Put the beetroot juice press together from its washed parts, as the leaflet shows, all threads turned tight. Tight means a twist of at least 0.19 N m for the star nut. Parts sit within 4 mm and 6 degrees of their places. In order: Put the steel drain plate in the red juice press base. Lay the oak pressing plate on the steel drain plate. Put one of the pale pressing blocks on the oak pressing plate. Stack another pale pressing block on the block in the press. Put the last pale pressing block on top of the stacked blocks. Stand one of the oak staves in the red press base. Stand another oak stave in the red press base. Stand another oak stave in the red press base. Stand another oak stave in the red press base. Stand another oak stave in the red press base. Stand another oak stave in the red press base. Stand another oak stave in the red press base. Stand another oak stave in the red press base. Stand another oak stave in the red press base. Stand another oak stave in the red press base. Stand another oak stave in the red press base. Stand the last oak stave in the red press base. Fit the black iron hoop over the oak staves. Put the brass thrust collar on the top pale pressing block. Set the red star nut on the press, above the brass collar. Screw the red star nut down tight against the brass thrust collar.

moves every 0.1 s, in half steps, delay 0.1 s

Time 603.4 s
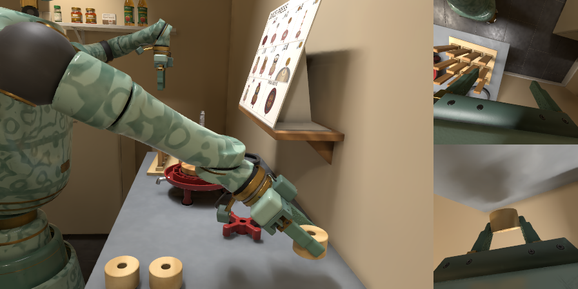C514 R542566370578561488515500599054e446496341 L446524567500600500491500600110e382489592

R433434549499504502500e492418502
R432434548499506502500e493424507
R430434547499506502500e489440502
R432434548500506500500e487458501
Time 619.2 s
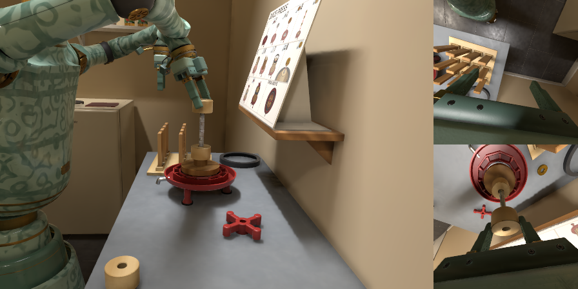C514 R494525461542589483539500592055e460468400 L446524567500600500491500600110e382490592

R498506499e500500500
Re500500500
hold
hold
R500512500
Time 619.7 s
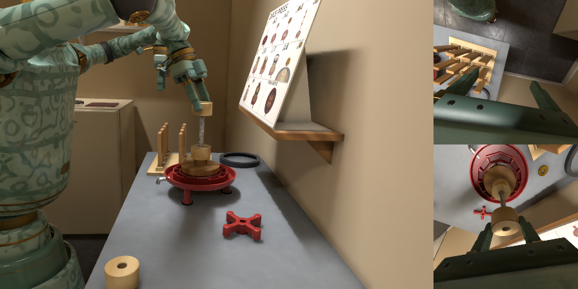C514 R494527461542589483539500592055e460469400 L446524567500600500491500600110e382489592

R500528500
R500550500
R498570499
R498574499
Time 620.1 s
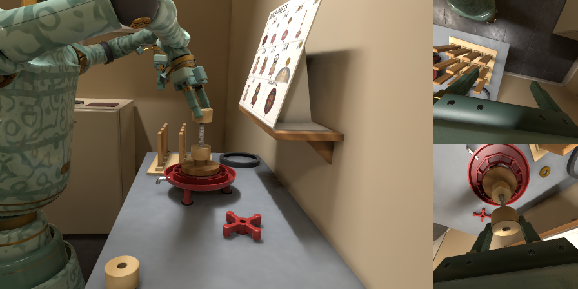C514 R494536461542589482539500592055e462475400 L446524567500600500491500600110e382489592

R500566500
R500548500
R498528499502500501500
R498512499
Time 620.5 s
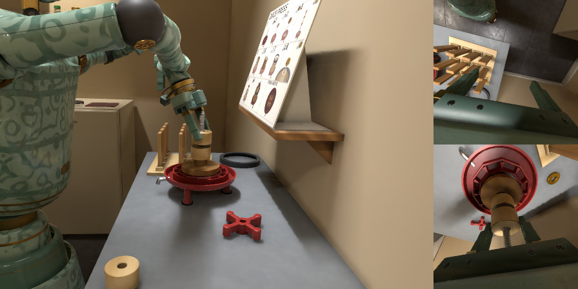C514 R495548461542589482539500592055e464481401 L446524567500600500491500600110e382489592

R498502499
R498502499500500500500
hold
R500500500500500500500
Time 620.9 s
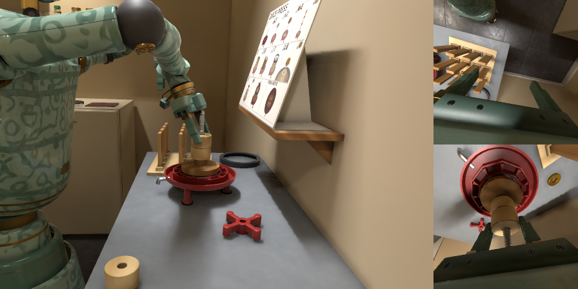C514 R495550461542589483539500592055e464482401 L446524567500600500491500600110e382489592

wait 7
R500498500500500500521
hold
hold
hold
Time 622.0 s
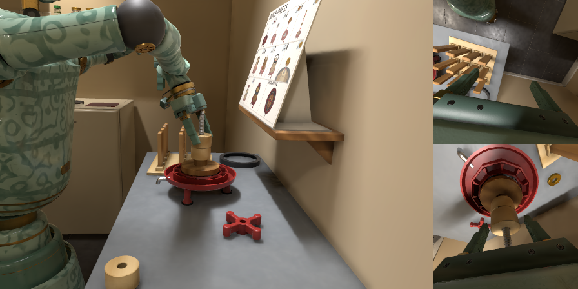C514 R495549461542589483539500592076e464482401 L446524567500600500491500600110e382489592

hold
R496492499
R492480502
R486456503
R479430503499502502500
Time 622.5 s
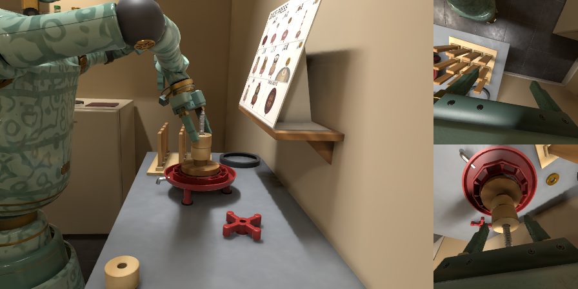C514 R493545461542589483539499592076e463478401 L446524567500600500491500600110e382489592

R481408497501506503500
R487400487501510503500
R488406471501514503500
R485420454502516504500
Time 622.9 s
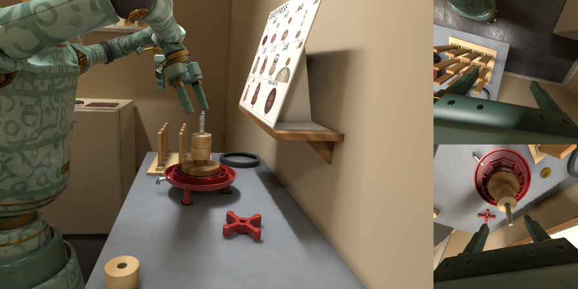C514 R489524458539590481545500589076e459465398 L446524567500600500491500600110e382489592

R481452434501518506500e489478444
R476494417501522506500e497502428
R476530410502522504500e500516421
R475550411502520504500
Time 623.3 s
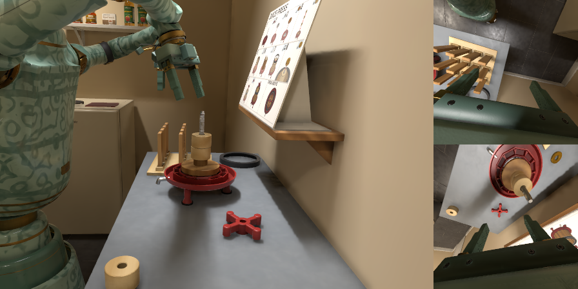C514 R485519444534592478556499583076e457463388 L446524567500600500491500600110e382490592

R474560413501518506500
R474564413501518506500
R474562413504518505500
R473562414504518505500
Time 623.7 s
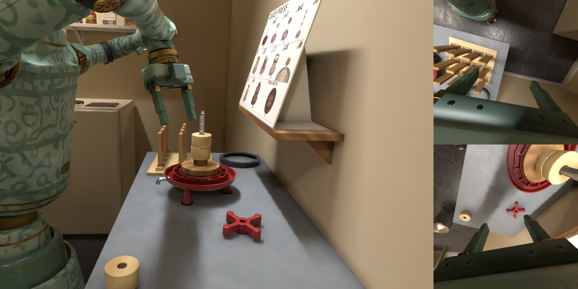C514 R479534423527593476568499573076e456472365 L446524567500600500491500600110e382490592

R473562414502518504500
R475560416502518504500
R475560416502518504500
R474558417502518504500
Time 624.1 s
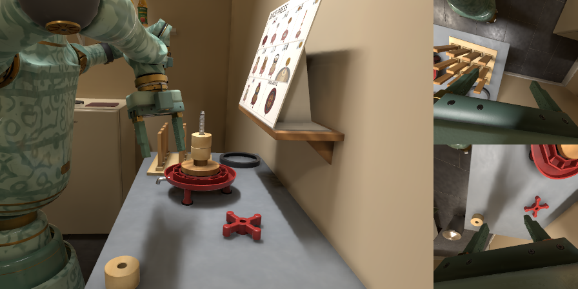C514 R475547406521594475577499564076e451479352 L446524567500600500491500600110e382490592

R474558417503516502500
R475560416503516502500
R476560417503518502500
R475560418503518502500
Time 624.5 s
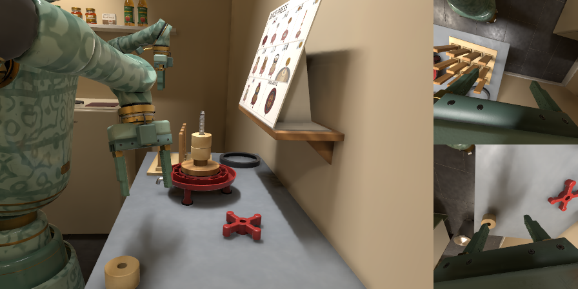C514 R468562385515596476585500552076e436491333 L446524567500600500491500600110e382489592

R476556421503516502500
R476554424503516502500
R481544439502514501500
R489528459502508501500
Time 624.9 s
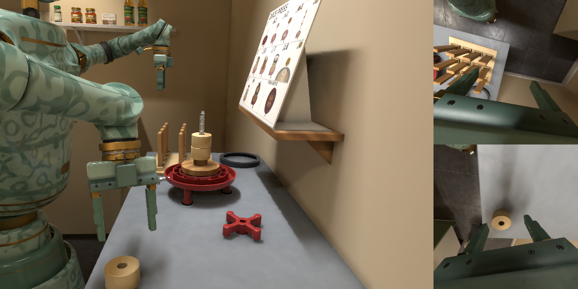C514 R464573370511597477590500543076e425497325 L446524567500600500491500600110e382489592

R495514479500504500500
R497504493
hold
hold
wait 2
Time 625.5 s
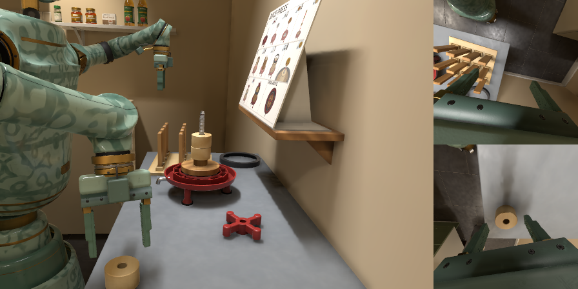C514 R463576366511597476592500540076e419499322 L446524567500600500491500600110e382489592

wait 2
R502508497
R503520492
R504532486
R506538484
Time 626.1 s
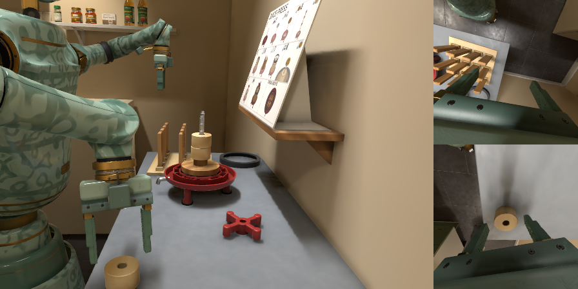C514 R463580364510597476592500540076e420500322 L446524567500600500491500600110e382489592

R504532486
R504522491
R501510496
R498502499502500501500
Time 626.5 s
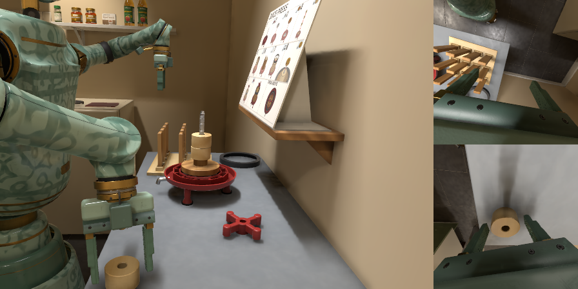C514 R464586362511597476592500540076e420501322 L446524567500600500491500600110e382489592

hold
R500498500500500500460
R500500500500500500460
R500500500500500500460
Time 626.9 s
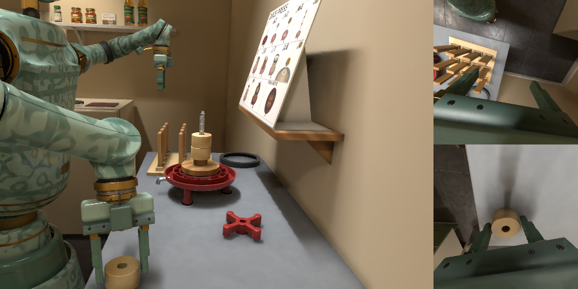C514 R464586362510597477592500540055e420501322 L446524567500600500491500600110e382489592

R500500500500500500490
R500498500500500500490
R502488501500500500490
R503474507
R505460528
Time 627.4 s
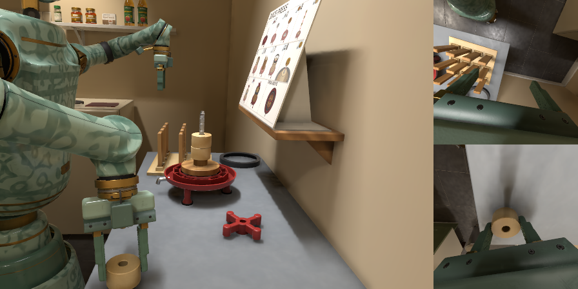C514 R465583363510597477592500540055e420501322 L446524567500600500491500600110e382489592

R513452552
R519448568
R523444578
R523442578
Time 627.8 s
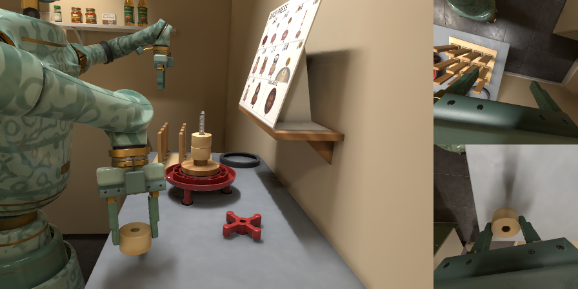C514 R468573375510597477592500540055e428498326 L446524567500600500491500600110e382489592

R523444578
R523444578
R523442578
R521444579500502500500
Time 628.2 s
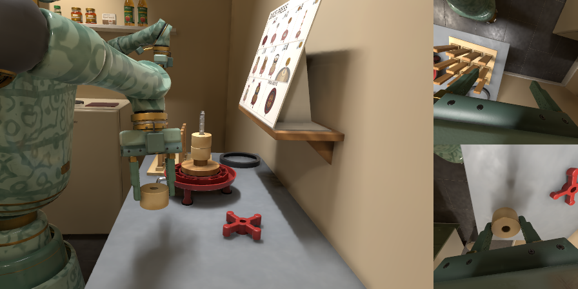C514 R474559394510597477592500540055e445490341 L446524567500600500491500600110e382489592

R521444579
R523444578
R523442578
R523442578
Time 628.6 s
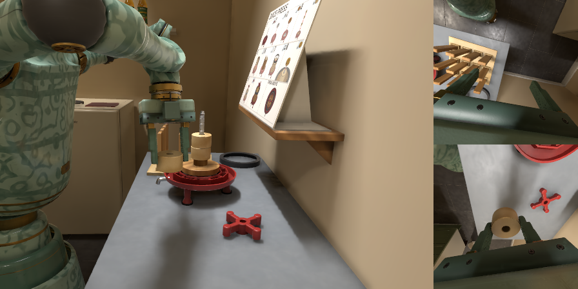C514 R479548410510597476592500539055e453485352 L446524567500600500491500600110e382489592

R524444579
R524444579
R523444578
R523442578
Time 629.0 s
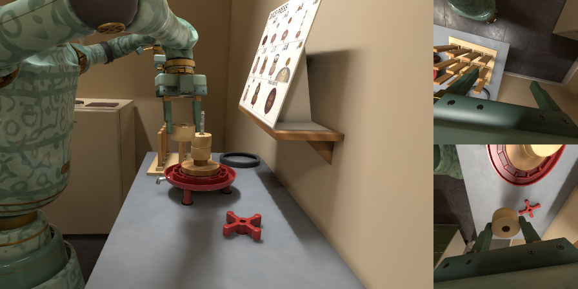C514 R484535428509597476592501539055e459477369 L446524567500600500491500600110e382489592

R523444578500500500500
R523448581
R524454583
R525470582501500498500
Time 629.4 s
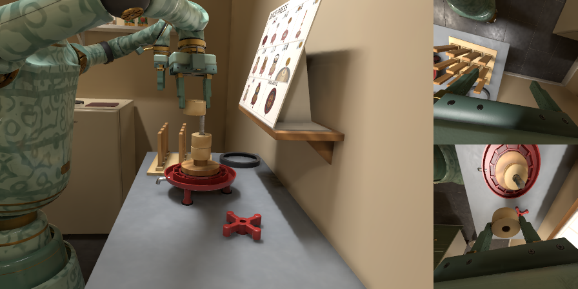C514 R490522448509597476592501539055e460468394 L446524567500600500491500600110e382489592

R522490575
R516506552
R510514528501500498500
R505510511
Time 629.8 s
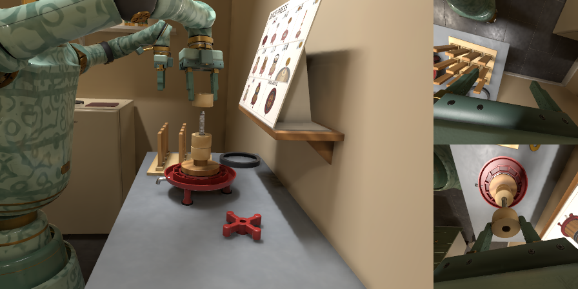C514 R494522460509597476592500538055e459469407 L446524567500600500491500600110e382489592

hold
R498500499
hold
hold
hold
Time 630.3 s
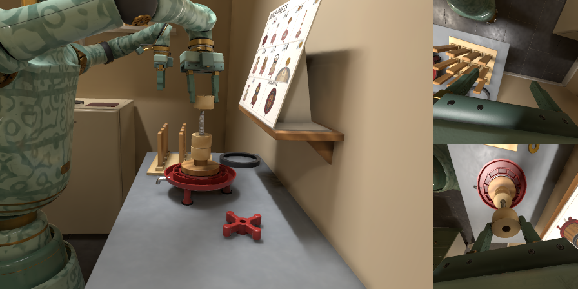C514 R494522461510597477592500538055e459470408 L446524567500600500491500600110e382489592

hold
hold
R498498499
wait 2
R496500499
R494504501
R494508501
R496510499
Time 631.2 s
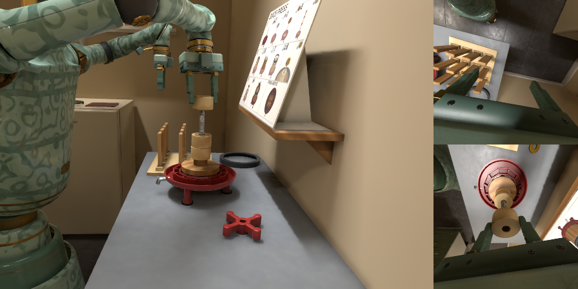C514 R493523461510597477592500538055e460470407 L446524567500600500491500600110e382489592

R497510501
R500510500
R500510500
R498510499
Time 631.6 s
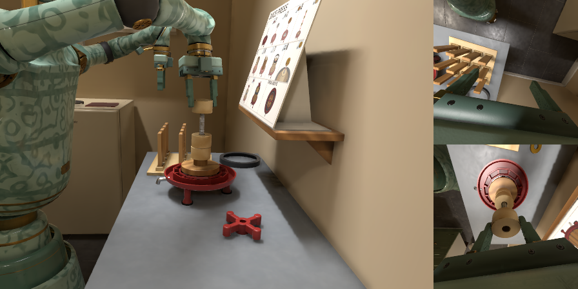C514 R493526461510597476592500538055e460472407 L446524567500600500491500600110e382489592

R498506499
hold
hold
R498512499
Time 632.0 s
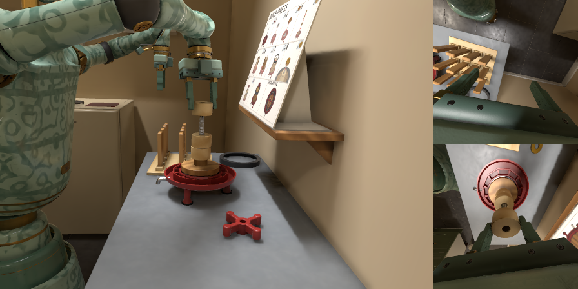C514 R493527461510597477592500538055e461472407 L446524567500600500491500600110e382489592

R498528499
R500548500
R500558500
R497548501
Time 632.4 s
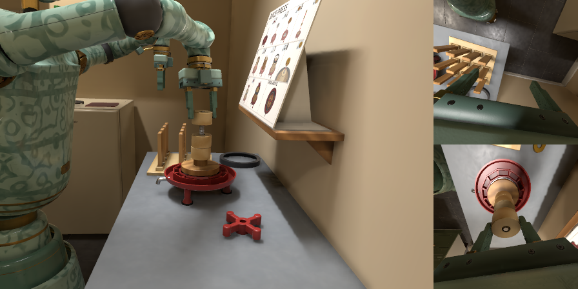C514 R493537461510597476592500538055e462478407 L446524567500600500491500600110e382489592

R498530499
R500514500
R498504499
hold
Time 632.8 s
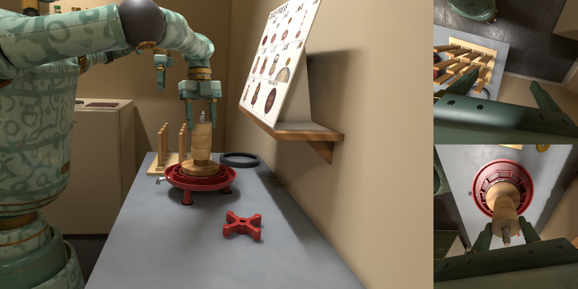C514 R493541461510597476592500538055e463480407 L446524567500600500491500600110e382489592

hold
R498500499500500500521 L508498498500504500496
L522496496500510500486
L542492492500518500500e536474493
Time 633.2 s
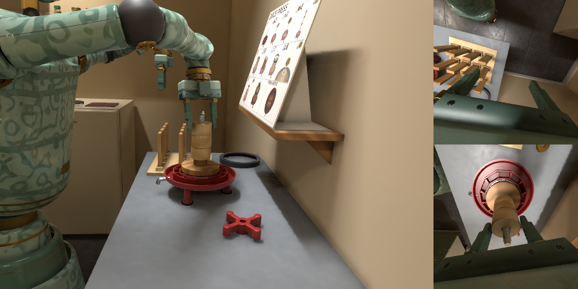C514 R493541461510597476592499538074e463480406 L448524567500600500493500600096e382489592

R500498500 L558490489500526500487e551472489
R499488502 L568490485500532500500
R498472503 L573488484499534497488
R494446498 L578488485499534497500
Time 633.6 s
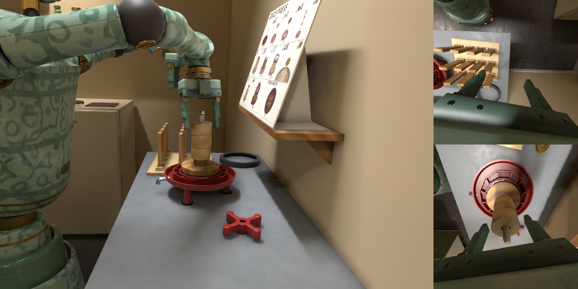C514 R493540461510597476592500538076e463480406 L461522564499600500514500599072e393482589

R488426489502500501500 L578488485501534498488
R480424465503500502500e493460457 L576488484499534497500
R471436442503500502500e494466431 L575488485499536497489
R462464424505502503500 L573490481501536498500
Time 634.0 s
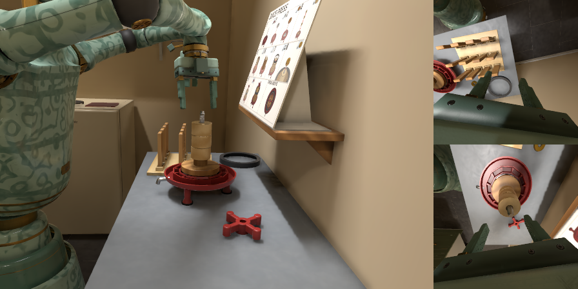C514 R489523454509597479592500538076e461470398 L480519561499600500542501591048e412476580

R457490413505502503500 L568494478501534498492
R455510409503500502500 L558502471499534497500
R454522411503500502500 L548508465499534497495
R453526413505500503500 L533516457502534497500
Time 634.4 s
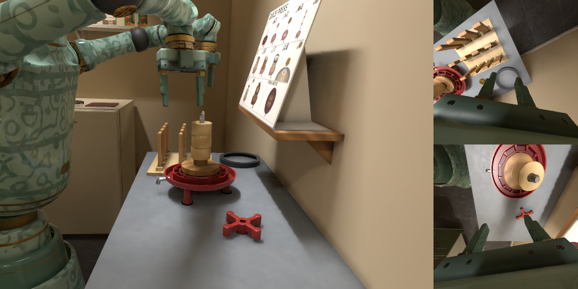C514 R479524435508598483592499538076e459471375 L493519555499600500565501576035e425476572

R455526412 L523524448501534498500
R455528412502500504500 L510532439499534497500
R454528414504502505500 L498540431499534497500
R456526418 L490546426500534500500
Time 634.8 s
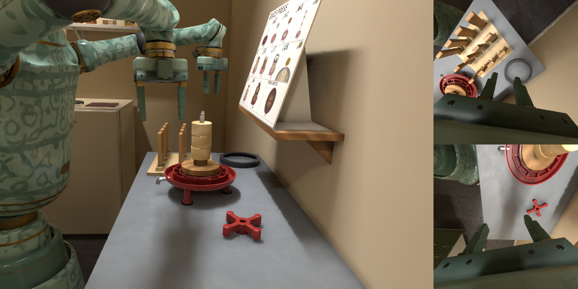C514 R469530416506599486592500538076e451476353 L496527542500600500582500557035e430480569

R461524426503500502500 L487548422500534500500
R472518445 L488548425498534499500
R482510466501500503500 L486548423498534499500
R491504484 L486550423498534499500
